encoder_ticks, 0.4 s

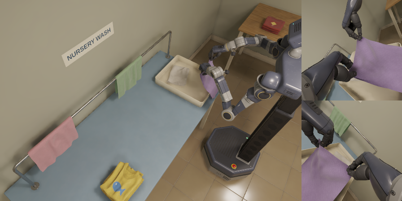R joints 46 67 -80 116 39 -72 44, 499 -88 1076, 20 8 -98, 91 35 21, 0, tips 15 43 125, 24 48 125, 7 53 127, -10 43 56, -22 41 51. L joints 17 25 -26 113 -145 84 153, 490 64 1050, 27 -13 -95, -62 74 -28, 0, tips 16 -37 125, 27 -53 126, 7 -51 126, -10 -43 56, -22 -42 51. Torso joints 655. Base. Camera 174 1280 2218, 33 -52 -79, -82 -57 3
2577,2812,1137,3371,2496,1234,2547,0,15,43,125,24,48,125,7,53,127,-10,43,56,-22,41,51,2246,2329,1747,3331,404,2999,3793,0,16,-37,125,27,-53,126,7,-51,126,-10,-43,56,-22,-42,51,655,0,0,2048

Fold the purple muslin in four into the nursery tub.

2555,2792,1124,3274,2490,1296,2499,0,17,59,119,22,42,123,6,43,122,-10,44,55,-21,42,50,2237,2351,1750,3238,408,2945,3760,0,17,-55,119,21,-40,122,6,-43,122,-10,-43,56,-21,-42,51,655,0,0,2048
